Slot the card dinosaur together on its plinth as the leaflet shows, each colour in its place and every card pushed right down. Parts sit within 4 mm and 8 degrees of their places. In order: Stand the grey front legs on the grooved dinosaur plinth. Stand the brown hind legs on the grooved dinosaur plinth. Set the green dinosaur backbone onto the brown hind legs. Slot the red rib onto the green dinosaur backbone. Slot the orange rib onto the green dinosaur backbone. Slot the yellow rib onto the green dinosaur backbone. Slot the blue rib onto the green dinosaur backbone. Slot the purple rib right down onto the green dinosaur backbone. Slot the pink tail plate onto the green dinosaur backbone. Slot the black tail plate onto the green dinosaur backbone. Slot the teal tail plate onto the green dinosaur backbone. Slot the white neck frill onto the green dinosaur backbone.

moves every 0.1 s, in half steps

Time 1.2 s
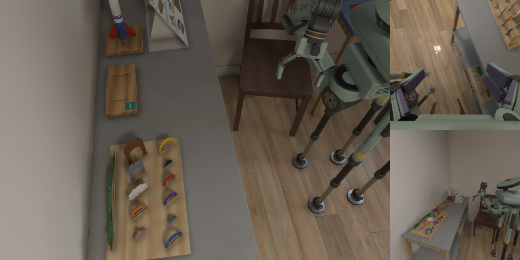C557 R583706428478587456403487522120e600716520

hold
R500496500
R500486500e500486500
R500472500e500470500
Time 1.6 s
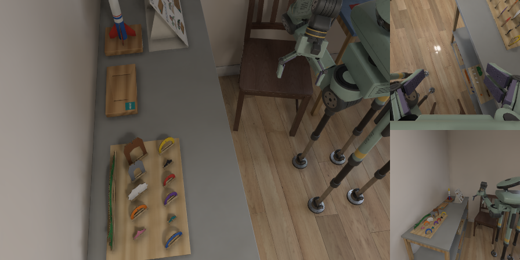C557 R583704428478587456403487522120e600714520

R500458500e500458500
R500448500e500452498
R500448500e499452496
R500458500e500460500
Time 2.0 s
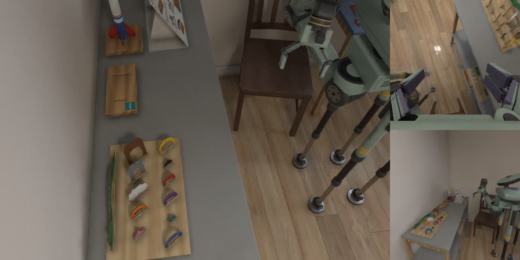C557 R583693428478587456403487522120e600705519

R500464500e500462502
R500460500e500458500
R500458500e500458500
R500462500e500460500
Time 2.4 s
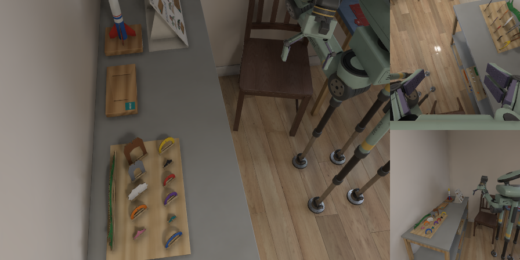C557 R583685428478587456403487522120e600696519

R500460500e500460500
R500460500e500460500
R500460500e500460500
R500466500e500464502
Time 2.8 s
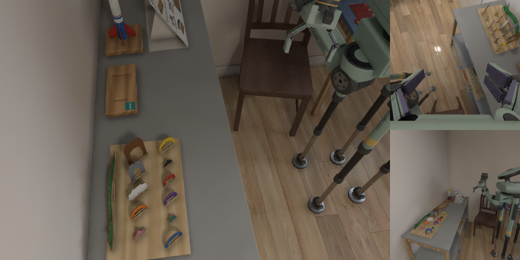C557 R583676428478587456403487522120e600687519

R500478500e501474504
hold
hold
hold
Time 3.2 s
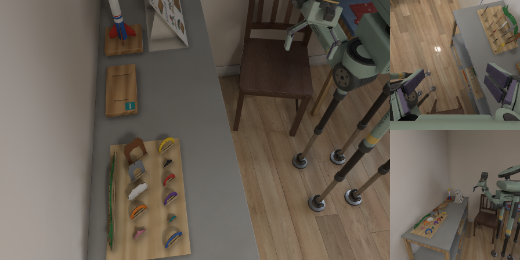C557 R583675428478587456403487522120e600684520

hold
hold
B501500500
B508501499
B520502498
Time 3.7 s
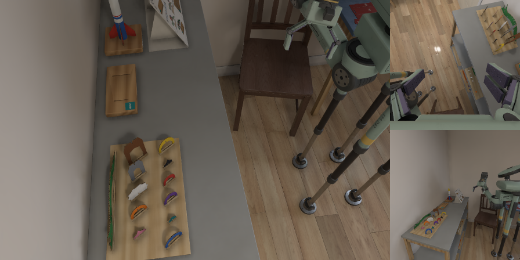C557 R581674427478587456403487522120e599684520

B533504498
B544505497
B553506496
B561507495
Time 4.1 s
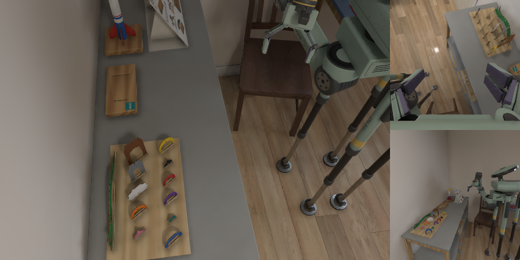C557 R562674423478587456404487523120e583684516

B564508495
B565508495
B563507495
B559507495
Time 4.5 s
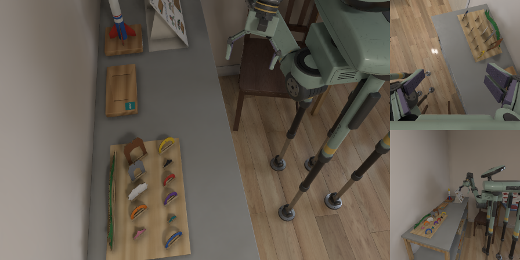C557 R534675418477587456404487525120e557684510

B551506496
B543505497
B532504498
B519502498
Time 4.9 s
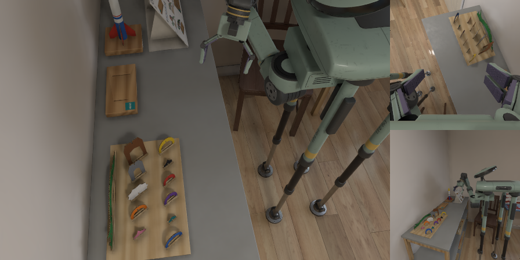C557 R517675415477587457404488525120e539684507

B507501499
hold
hold
hold
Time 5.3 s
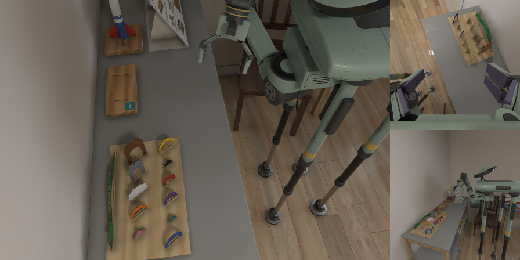C557 R517674415477587457404487526120e537684507

hold
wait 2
E493510
E475534
E455563
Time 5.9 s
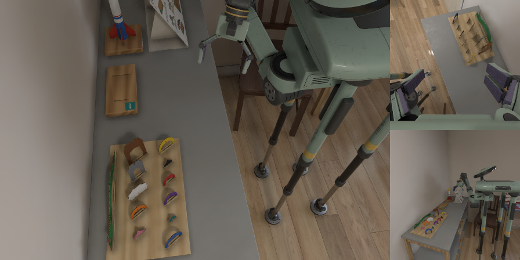C557 R517674415477587456404487526120e537684507

E442580
E446575
E464550
hold
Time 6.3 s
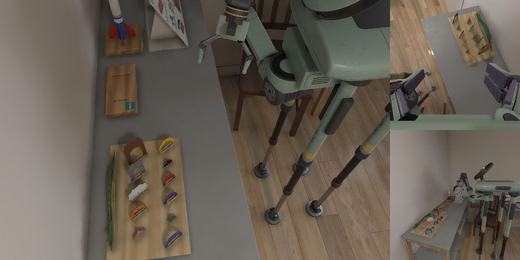C557 R517674415477587457404487526120e537684506

hold
hold
hold
hold
hold
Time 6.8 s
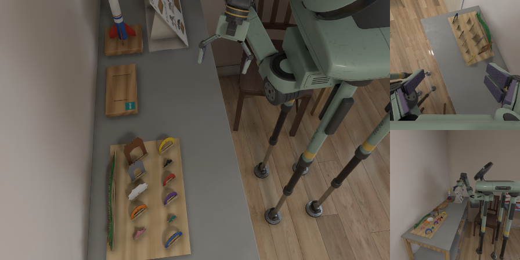C557 R517674415477587457404487526120e537684506

R489508493500502500460
R475516484502504498460
R454528472504508496460
R435536461504512496460
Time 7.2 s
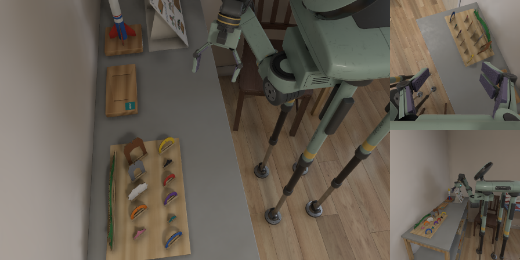C557 R509679411477588459405489529102e535683505

R424538452504518496460
R417536446502522496460
R413532447500524496460
R412530447500526496460
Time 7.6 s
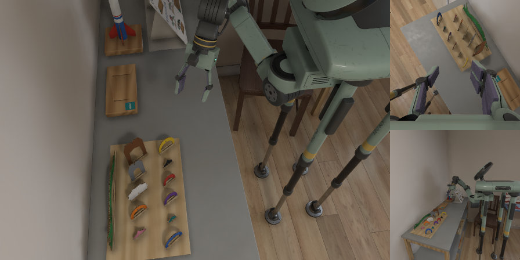C557 R492686400475590464410493544065e528677499

R413534447498528498460e452486458
R418538448496526500500e443508460
R416544449492524501500e445516462
R418548450492522501500e439530461
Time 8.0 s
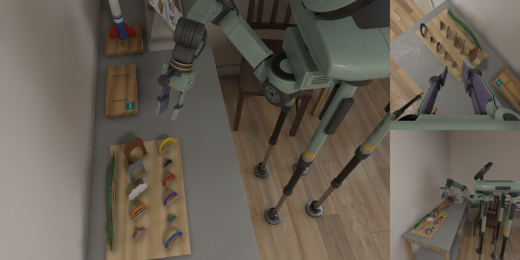C557 R474695389470589467420495559030e517676490

R422554450492520503500e441536461
R424560450494518502500
R424564454494518502500
R428564456492516503500
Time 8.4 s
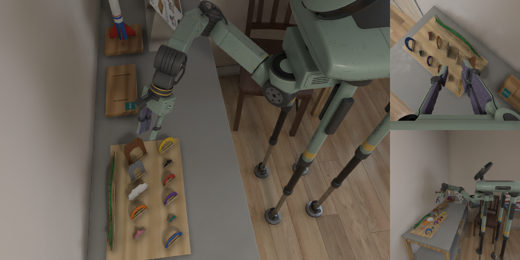C557 R458708379466588467428498569030e506682481

R430568457492514503500
R437568461492510503500
R449560470494508502500
R464550479496506502500
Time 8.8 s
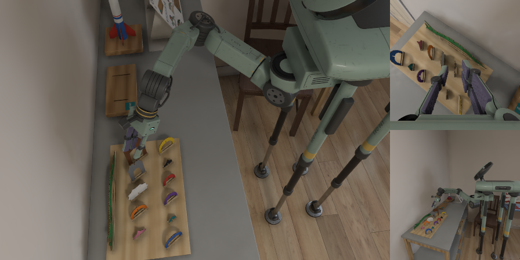C557 R445721371463586466433500574030e500687475

R483534489
R496522496
R500514500
R500510500
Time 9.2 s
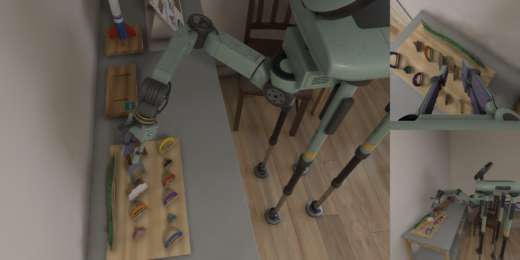C557 R444726370462586466433500574030e498690475

hold
hold
hold
R500516502
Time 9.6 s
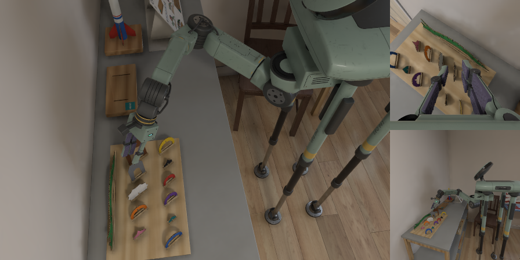C557 R444727370462586466433500574030e498690475

R502534502500502500500
R502552502
R502562502
R500552502
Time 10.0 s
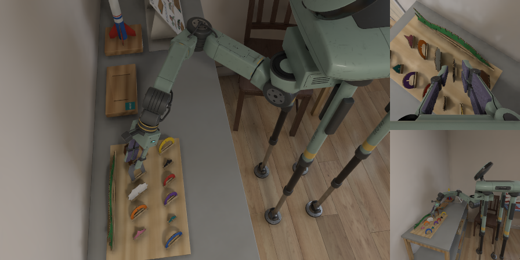C557 R444738371462586466434500575030e498694476

R500532500
R500514500
hold
hold
R500500500500500500470
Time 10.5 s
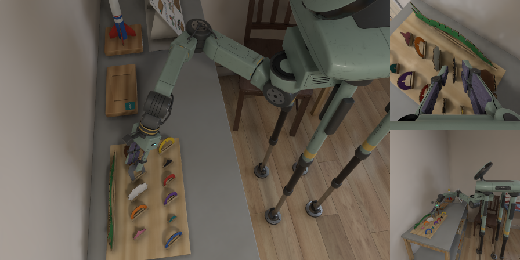C557 R444741371462586466434500575030e498697477

hold
hold
hold
hold
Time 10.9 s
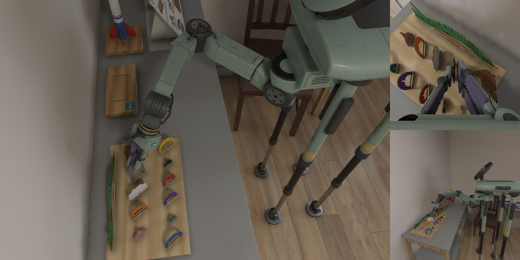C557 R444741371462586466434500575006e498697477

hold
hold
hold
hold
hold
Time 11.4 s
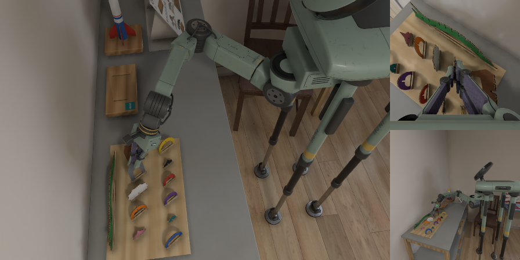C557 R444741371462586466434500575003e498697477

R500488500
R500474500
R500454500
R500438502
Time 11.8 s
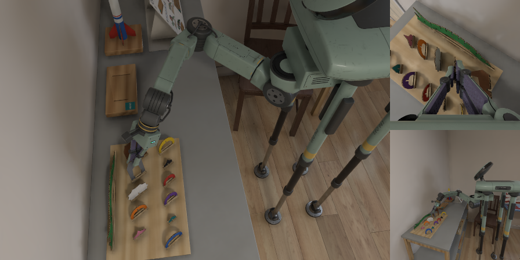C557 R444735371462586466434500575003e498694476

R503418508500504500500
R502404520500508500500
R499404538500512500500e521460510
R494410557500516500500e528466520
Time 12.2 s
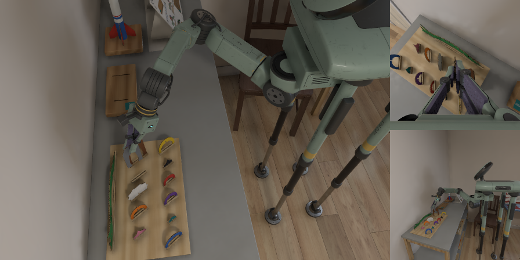C557 R445717375460586468438500578003e501685477

R486422575500520500500
R479438586500520500500
R472456597500522500500
R468472603500522500500
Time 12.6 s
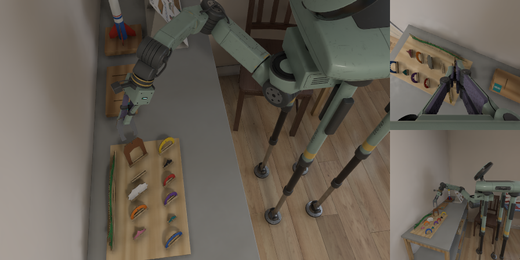C557 R441703393455586474450500587003e509680484

R464488605500520500500
R462500605502518500500
R460512605502518500500
R460522601500518500500
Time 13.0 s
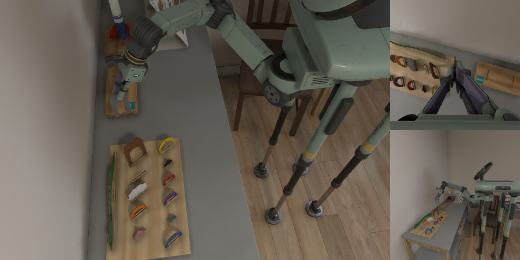C557 R433702416452586481463500593003e516682492

R462532599500518500500
R462540597500518500500
R463548595500516500500
R465556591502516500500
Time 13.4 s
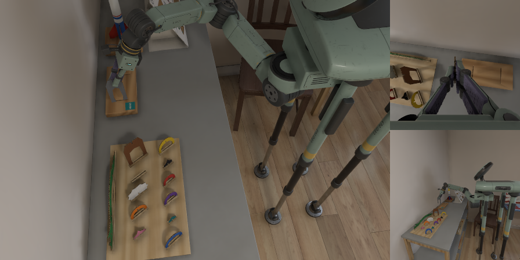C557 R425710437451586486475501597003e522688499

R469564585502516500500
R472568576500516500500
R479566560500512500500e509542517
R485560543500510500500
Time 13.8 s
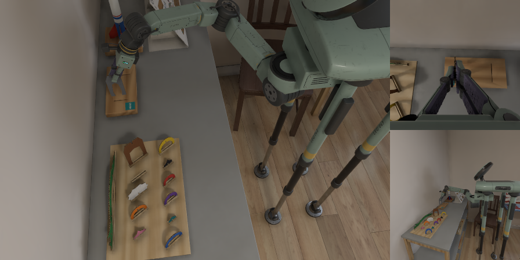C557 R419724453450586492485501599003e524696503

R494542521
R499526508
R500514500
R500510500
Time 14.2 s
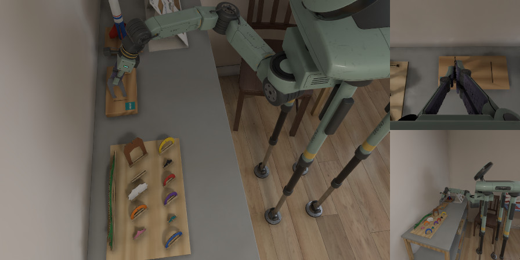C557 R418731456450586493488501599003e525700504

hold
hold
hold
hold
R502510498
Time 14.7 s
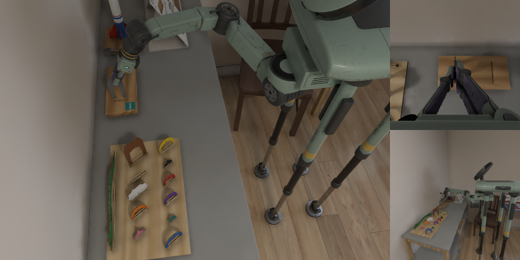C557 R418732456450586493488501599003e525700504

R504518498500498500500
R504520500
R502516500
R500514500
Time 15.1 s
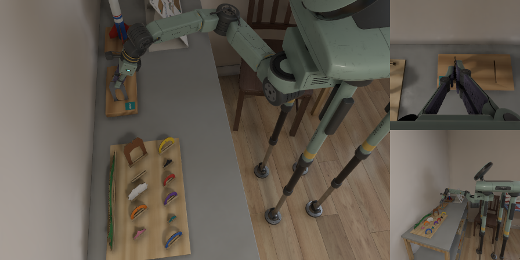C557 R419736456450586493487501599003e526702505

R500512500
R500514500
R500512500
hold
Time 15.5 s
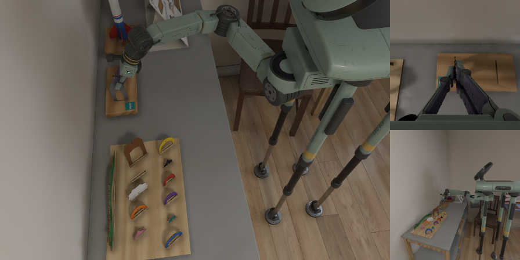C557 R419738456449586493487501599003e526703506

hold
R502502500500500500516
hold
hold
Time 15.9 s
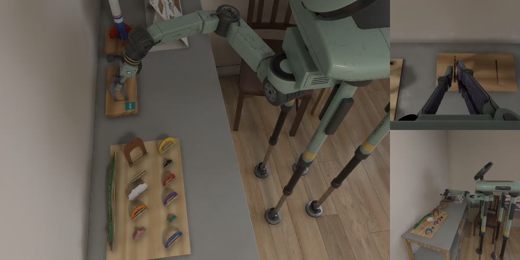C557 R419738456449586493487501599013e526703506

hold
hold
hold
hold
hold
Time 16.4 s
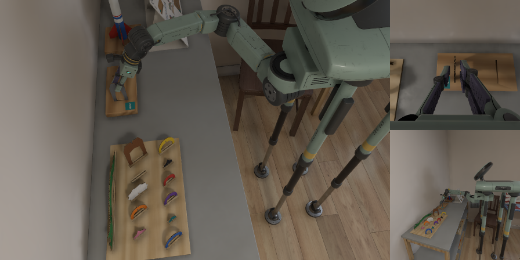C557 R419738456449586493487501599022e526703506

R500484500
R500464500
R500438500
R500420496500498500508
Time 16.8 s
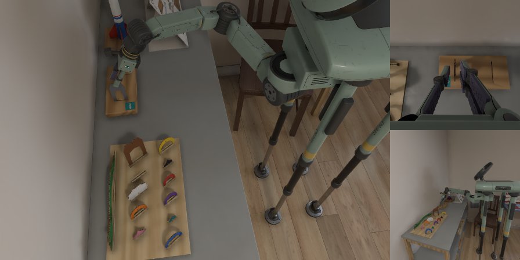C557 R419729456449586493487501599022e526700505

R505414482500492500500
R511416463500482500500
R520428444500474502500
R526436426500470502500
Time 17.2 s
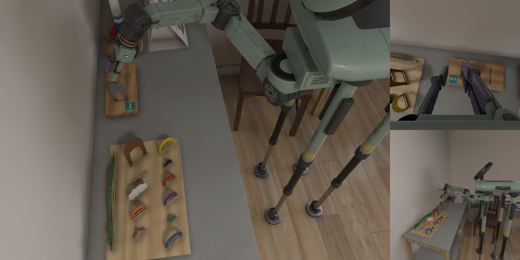C557 R422712447450586485472500596030e524692502

R531450411500468500500
R535464407500470500500
R536480403500472500500
R536492401500474500500
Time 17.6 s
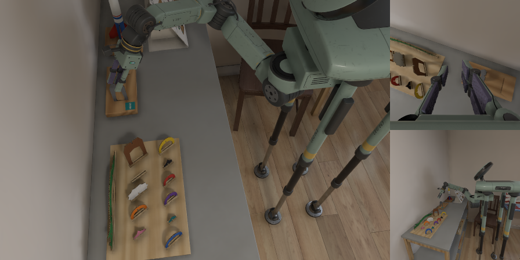C557 R430705426454586476452500588030e520688498

R536508401500478500500
R536520403498480500500
R535532405498482500500
R533542409500484500500e466520477
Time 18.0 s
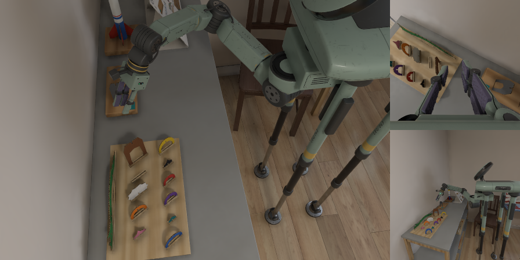C557 R437710405458585469440500580030e514689493

R531550413500486500500e466520475
R530558419500488500500
R523554440500492498500
R515546461500494498500
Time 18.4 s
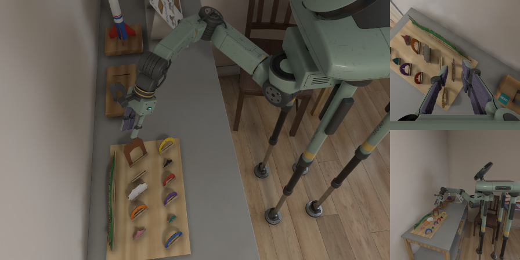C557 R442721390461586467434500575030e508692488

R508534479
R502524496
R500514502
R500510502
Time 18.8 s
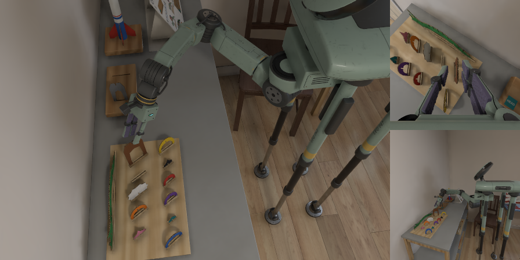C557 R443726389462586466434500575030e507695488

hold
hold
hold
R498512498
R498528498
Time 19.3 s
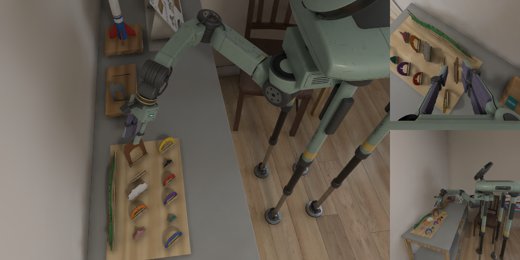C557 R443727389461586466434500575030e507695488

R500544498
R500548500
R500540500
R500526500
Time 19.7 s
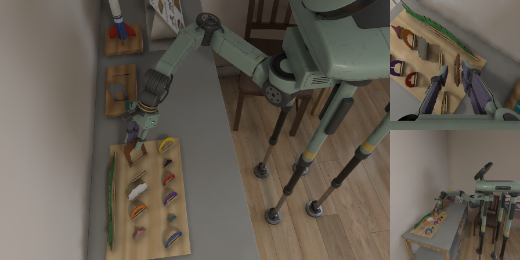C557 R443737388462586466434500575030e506700489

R500514500
hold
hold
R500500500498500502470
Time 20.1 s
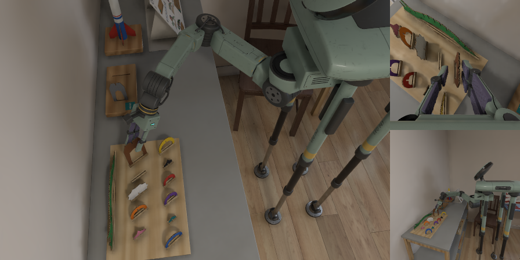C557 R443738388462586466434500575030e506700489

hold
R500500500500500500500
hold
hold
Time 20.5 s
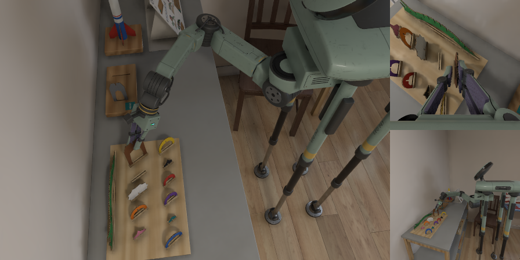C557 R443738388461585466434500575007e507701489

hold
hold
hold
hold
hold
